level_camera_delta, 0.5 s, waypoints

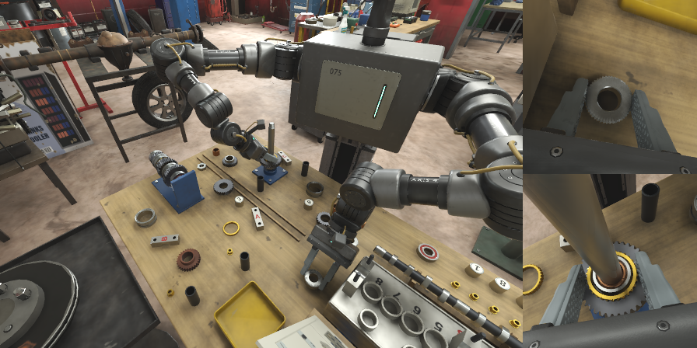R 34 528 697, 67 65 34, 46 0 -89, 51. L 134 593 276, -45 75 -48, -73 0 68, 45. Base. Camera 618, 0 67 75, 100 0 0

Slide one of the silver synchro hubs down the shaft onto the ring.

R479494490500505500513 L475397559501538501488
